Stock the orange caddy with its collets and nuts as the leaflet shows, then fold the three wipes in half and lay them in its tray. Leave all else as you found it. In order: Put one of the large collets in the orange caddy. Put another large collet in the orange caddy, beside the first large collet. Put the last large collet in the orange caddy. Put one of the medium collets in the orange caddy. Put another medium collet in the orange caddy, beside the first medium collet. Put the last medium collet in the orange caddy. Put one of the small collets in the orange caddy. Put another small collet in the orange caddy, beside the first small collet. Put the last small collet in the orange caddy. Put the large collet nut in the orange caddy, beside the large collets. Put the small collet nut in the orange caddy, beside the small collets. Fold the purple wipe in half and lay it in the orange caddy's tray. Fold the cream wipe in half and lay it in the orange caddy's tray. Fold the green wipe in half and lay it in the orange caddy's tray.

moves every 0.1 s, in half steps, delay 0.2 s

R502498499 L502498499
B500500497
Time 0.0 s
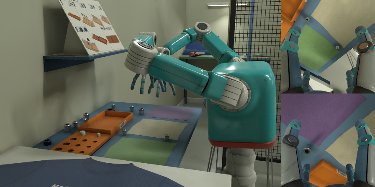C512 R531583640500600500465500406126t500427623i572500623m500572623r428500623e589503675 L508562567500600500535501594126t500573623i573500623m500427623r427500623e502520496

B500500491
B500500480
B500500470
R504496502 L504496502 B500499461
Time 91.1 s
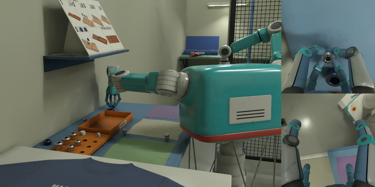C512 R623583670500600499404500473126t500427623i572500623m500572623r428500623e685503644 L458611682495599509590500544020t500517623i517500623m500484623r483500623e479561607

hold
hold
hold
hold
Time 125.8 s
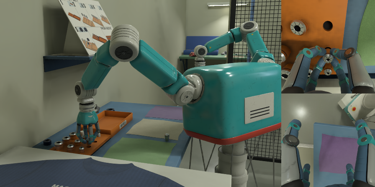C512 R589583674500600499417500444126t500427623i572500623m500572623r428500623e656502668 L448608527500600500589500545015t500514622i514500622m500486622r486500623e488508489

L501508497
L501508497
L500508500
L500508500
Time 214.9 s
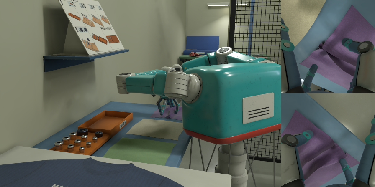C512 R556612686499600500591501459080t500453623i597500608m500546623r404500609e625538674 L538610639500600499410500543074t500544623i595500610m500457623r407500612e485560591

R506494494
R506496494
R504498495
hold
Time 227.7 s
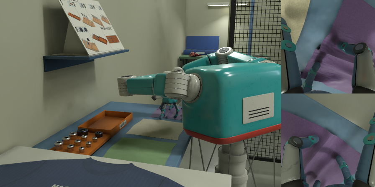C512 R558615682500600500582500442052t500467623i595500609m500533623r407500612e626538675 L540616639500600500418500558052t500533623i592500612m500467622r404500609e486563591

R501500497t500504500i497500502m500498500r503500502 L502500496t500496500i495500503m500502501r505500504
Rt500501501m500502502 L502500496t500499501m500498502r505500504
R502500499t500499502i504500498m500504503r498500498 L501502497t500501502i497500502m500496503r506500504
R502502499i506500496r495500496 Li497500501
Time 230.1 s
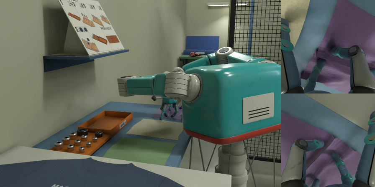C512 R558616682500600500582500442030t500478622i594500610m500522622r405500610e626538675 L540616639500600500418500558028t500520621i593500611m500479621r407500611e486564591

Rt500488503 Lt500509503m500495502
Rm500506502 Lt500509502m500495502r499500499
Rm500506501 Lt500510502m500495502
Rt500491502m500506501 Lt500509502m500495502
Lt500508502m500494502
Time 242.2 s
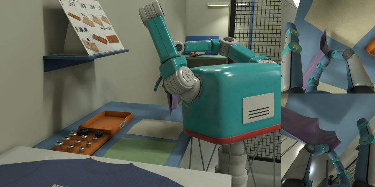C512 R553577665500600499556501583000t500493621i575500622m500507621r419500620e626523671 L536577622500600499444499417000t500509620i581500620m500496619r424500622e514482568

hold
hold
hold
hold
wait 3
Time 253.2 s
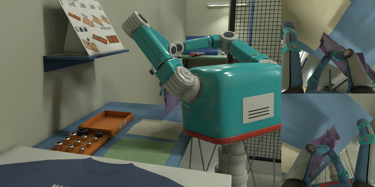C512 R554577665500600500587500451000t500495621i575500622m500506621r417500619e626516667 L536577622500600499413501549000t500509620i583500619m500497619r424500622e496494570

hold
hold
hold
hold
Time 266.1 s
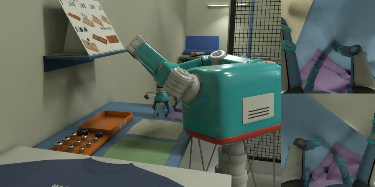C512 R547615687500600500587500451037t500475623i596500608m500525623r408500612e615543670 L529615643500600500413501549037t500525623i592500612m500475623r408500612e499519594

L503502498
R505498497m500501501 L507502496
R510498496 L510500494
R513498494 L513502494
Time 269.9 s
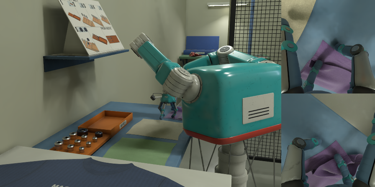C512 R559615682500600500587500451041t500473623i596500608m500528623r408500612e627536675 L538615640500600500413500549041t500528623i590500614m500473623r408500613e503516595

R502504499 Li503500497
Li503500497
hold
R497502499
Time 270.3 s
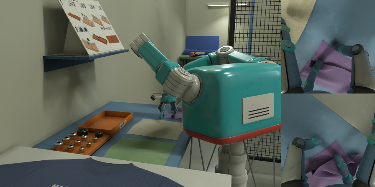C512 R559615682500600500587500451041t500473623i596500608m500528623r408500612e627537675 L538615640500600500413500549041t500528623i593500611m500473623r408500612e503516595

R494500502
R491500501m500499500
R489502502
R488502503m500496499
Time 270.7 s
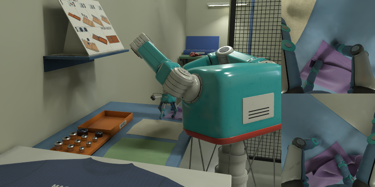C512 R558615683500600500587500451044t500473623i596500608m500530624r408500612e626537675 L538615640500600500413500549041t500528623i593500611m500473623r408500612e503516595

R486502504m500494499
R486502504m500493499
R486502504m500492499
R486502504m500491499
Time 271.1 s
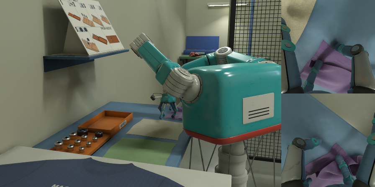C512 R556615684500600500587500451045t500473623i596500608m500532624r408500612e624538674 L538615640500600500413500549041t500528623i593500611m500473623r408500612e503516595

R486502504
R486502504m500492498
R488502503
R489500502
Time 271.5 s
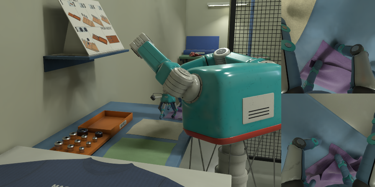C512 R553615685500600500587500451042t500473623i596500608m500529623r408500612e621539673 L538615640500600500413500549041t500528623i593500611m500473623r408500612e503516595

R492500503m500494499
Rm500496500
R499498498m500498500
hold
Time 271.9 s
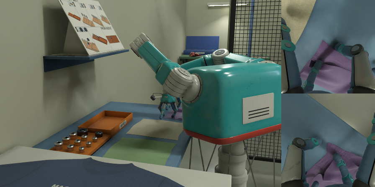C512 R551615685500600500587500451037t500473623i596500608m500524622r408500612e619541672 L538615640500600500413500549041t500528623i593500611m500473623r408500612e503516595

Rm500499500
Rm500500501
hold
Rm500501500
R499498498m500501500
R499494498m500502500
R501490497
R502486499500498500500r498500498
R504484500500494500500m500501500
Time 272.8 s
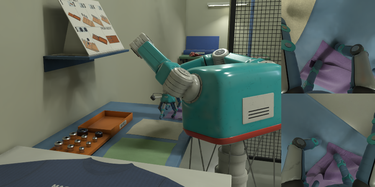C512 R551615685500600500587500451039t500473623i596500608m500526623r408500612e619540672 L538615640500600500413501549041t500528623i593500611m500473623r408500612e503516595

R507486500500490500500m500501500
R513490501500488500500r498500498
R514496500500488500500
R513504499500488500500
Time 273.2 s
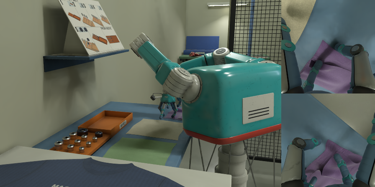C512 R552613686500600500590500456040t500473623i596500608m500527623r409500613e620539672 L538615640500600500413501549041t500528623i593500611m500473623r408500612e503516595

R509508499500490500500r496500497
R504508500
R502506499500498500500
R502504499r497500497
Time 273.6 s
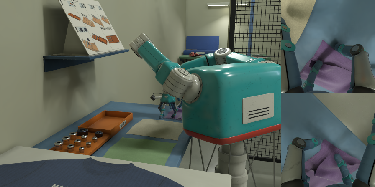C512 R554614686500600500593500463040t500473623i596500608m500527623r409500613e623539674 L538615640500600500413500549041t500528623i593500611m500473623r408500612e503516595

Rr497500497
Rr497500497
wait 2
Rm500501501 L502498499
R499500498 L502500499
L502502499
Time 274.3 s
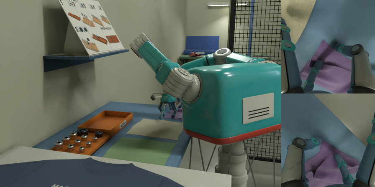C512 R554615686500600499593500464040t500473623i596500608m500527623r407500611e623540674 L538615640500600500413500549041t500528623i593500611m500473623r408500612e503516595

hold
R502502499 L501502497
hold
Rt500501500m500497499 Lt500497499i503500497m500503499
R503502498t500506498i498500502m500491497r499500499 L503502498t500493498i502500499m500508498r498500498
Rt500501500i501500500m500499500r497500497 Lt500489496i499500501m500513495r501500500
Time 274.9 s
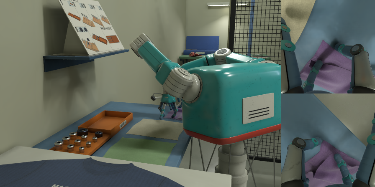C512 R554615686500600499593500464040t500473623i596500608m500527623r407500611e622540674 L538616640500600500413500549041t500528623i593500611m500473623r408500612e504517595

R503500498t500503499i499500501m500494498r498500498 L505502497t500487495i496500503m500517493r503500502
R505498497t500500501i501500499m500500501r496500497 L504500495t500492497i494500504m500511496r504500503
R505500497t500501500i500500501m500499500 Lt500493497i495500504m500510496r502500502
R503498498t500505499i497500503m500494499r499500499 L503498498t500495499i494500504r501500501
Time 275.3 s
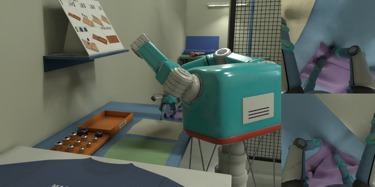C512 R555616685500600499593500464032t500476622i596500609m500522621r407500612e623540674 L539616639500600500413501549015t500516619i591500613m500487618r412500616e504517596

R505498497t500502501i501500500m500501502r498500498 L505500497t500495499i494500504m500505499
R505500497t500503499i499500500m500496499r501500500 L505500497t500496500m500504500
R505500497t500508497i498500502m500489496r504500503 L505500497t500497500i495500503r501500501
R505502497t500513494i495500504m500484493r505500504 L504502495t500496500i496500502m500503500
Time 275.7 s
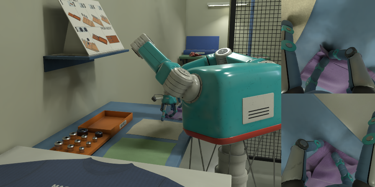C512 R556616685500600499593500464026t500479622i595500610m500519621r405500609e624539674 L539617639500600500413500549002t500510618i584500618m500495615r414500617e504517596

R503500498i495500504m500487494r505500504 L504502495t500498501m500501502
R503498498i495500504m500492496r505500504 L506502494i498500501m500500502r499500499
R505498497t500503500i495500504m500496499r506500504 Lt500501502i505500497m500496504r495500496
R506498498t500503500r506500504 L507504496t500504504i515500489m500491506r488500491
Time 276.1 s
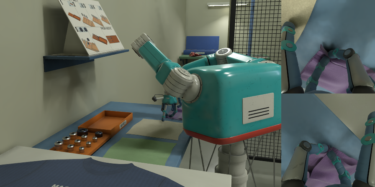C512 R557616685500600499593500464001t500491617i589500615m500505615r411500614e625539675 L540616639500600500413500549001t500509620i582500619m500495618r415500618e505516596

R503500498t500504500m500495499r506500504 L508502495t500505504m500491506
R503500498t500506498m500494498r506500503 Lt500501502m500496502
R505502497t500507497m500493497r506500503 L506504494t500495498i501500500m500505497r501500500
R508502497t500508497m500492497r506500503 L507504493t500490495i495500504m500512493r505500504
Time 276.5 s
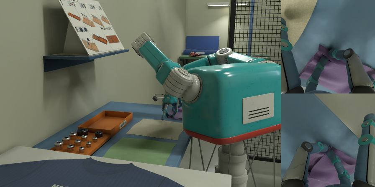C512 R557616685500600500593500464000t500491619i585500617m500504616r417500618e625539675 L541616638500600500413500549005t500510622i594500610m500492621r406500610e505516596

Rr505500502 L508502495t500489494i495500504m500514491r505500504
R505502497m500491496r504500502 Lt500491495i493500505r505500504
R505504497t500509496m500490495 L505502497i496500503m500512493r505500504
R505504497 Lr506500504
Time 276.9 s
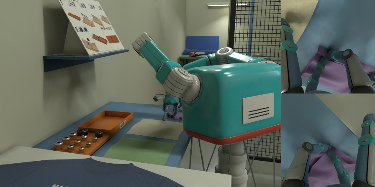C512 R558616684499600500593501464000t500491620i585500617m500505618r423500621e626539675 L542616638500600500413500549000t500508621i589500615m500494619r409500613e506516596

Lr506500504
R503504498 Li501500500r506500504
R503502498t500509495m500489493 Lr506500503
hold
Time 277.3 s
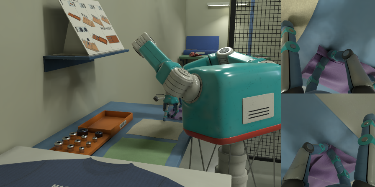C512 R558616684499600500593501464000t500491621i585500617m500505619r425500622e626539675 L542616638500600500413500549000t500508621i585500618m500494620r416500617e506516596

Li499500501r503500502
Li497500502r504500502
Li498500501
Li500500499r502500501
Li500500499r502500501
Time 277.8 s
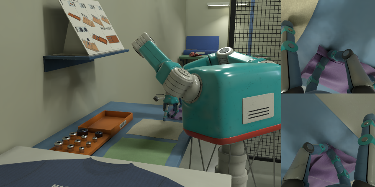C512 R558616684499600500593501464000t500492621i585500617m500505619r425500622e626538675 L542616638500600500413500549000t500508621i583500619m500494620r421500621e506516596

L502502496i497500501
R503502498 Li494500503
L502500496i494500503
R503498498 L502498496498500501500i495500502
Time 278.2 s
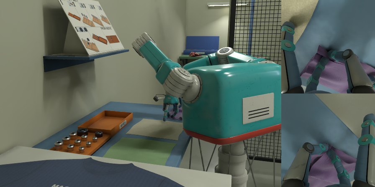C512 R558616684499600500593501464000t500492621i585500617m500505619r425500622e626538675 L542616638500600500413500549000t500508621i582500619m500494620r422500621e506516596

R503496498 L503494498
R503492498 L503490498500498500500t500491495
R502486499 L502486499
R500480500 L499482498500498500500r501500500
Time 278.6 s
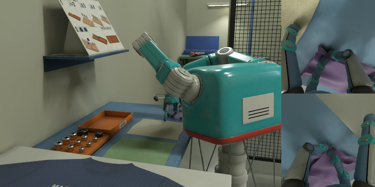C512 R558615684500600500593500464000t500492621i585500617m500505619r425500622e627538675 L542616638500600500413500549000t500508621i576500621m500494620r422500621e506515596

R502478499500502500500 L499480498
R502478499 L502478499500498500500r501500500
R501476497 L502474499500496500500
R499474498 L499474498
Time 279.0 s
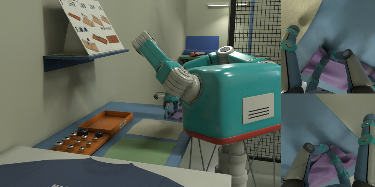C512 R559612684500600499593500463000t500492621i585500617m500505619r425500622e627537675 L542613637500600500412500548000t500508621i575500622m500494620r424500622e506514595

R500472500 L498474497500498500500
R502474499500502500500 L498474497500498500500
R502472499 L498472497500496500500
R501472497 L498472497500496500500
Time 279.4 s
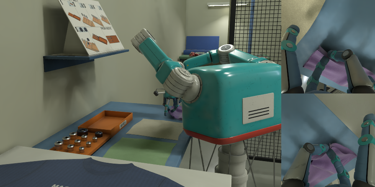C512 R558607684500600500593500463000t500493620i585500617m500505619r425500622e628534675 L542608637500600500411500546000t500508621i575500622m500494620r425500622e505511593

R499472498 L496472498
R502474499500502500500 L495474496500498500500
R502474499 L497474495500496500500
R502474499 L498476497
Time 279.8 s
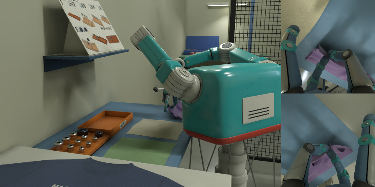C512 R558601684500600499593500462000t500493620i585500617m500505619r425500622e629531674 L541601637500600500410500543000t500508621i575500622m500494620r425500622e504507589

R500476500 L498476497500498500500
R499478498 L496478498500498500500t500491495
R501482497500502500500 L498482497501498502500
R502484499 L499484498501498502500
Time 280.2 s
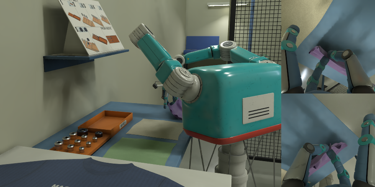C512 R559597684500600499592500461000t500493620i585500617m500505619r425500622e629529674 L540597636501600500409501542000t500508621i575500622m500494620r425500622e503505588

R502486499 L499488498500498500500m500512492
R500490500 L499492498t500490494
R500492500 L501494497
L501494497
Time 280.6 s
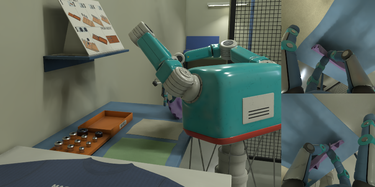C512 R559594684500600499592500461000t500493620i585500617m500505619r425500622e629528674 L540594636500600500408500540000t500507621i575500622m500494620r425500622e503504586

hold
hold
L502498499
hold
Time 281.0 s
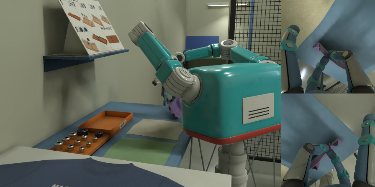C512 R558593684500600499592500461000t500493620i585500617m500505619r425500622e629527674 L539594636500600500408500540000t500507621i575500622m500494620r425500622e502504586

hold
hold
Lm500513492
hold
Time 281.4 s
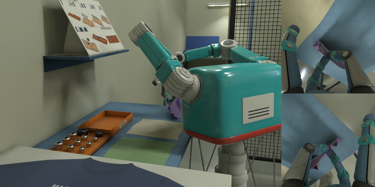C512 R558593684500600499592500461000t500493620i585500617m500505619r425500622e629527674 L539594636500600500408500540000t500507621i575500622m500494620r425500622e503504586

hold
hold
hold
hold
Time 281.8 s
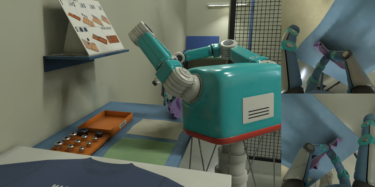C512 R558593684500600499592500461000t500493620i585500617m500505619r425500622e629527674 L539594636500600500408500540000t500507621i575500622m500494620r425500622e503504586

hold
hold
hold
hold
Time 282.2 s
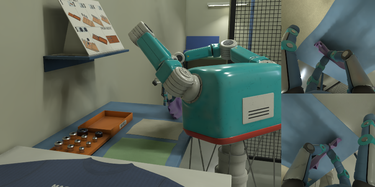C512 R558593684500600499592500461000t500493620i585500617m500505619r425500622e629527674 L539594636500600500408500540000t500507621i575500622m500494620r425500622e503504586

hold
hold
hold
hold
